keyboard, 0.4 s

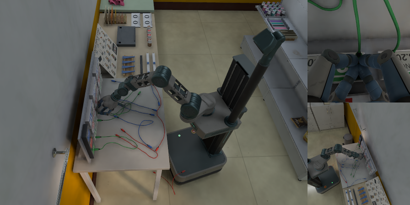R -308 1296 913, -63 76 -13, -47 -51 -72, 3, tips 0 -14 156, 14 0 157, 0 7 153, -9 0 154. Base. Camera 2189, 3 79 61, 100 -4 0

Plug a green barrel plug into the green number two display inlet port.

> a2 r1 s2 i6 j1 x3
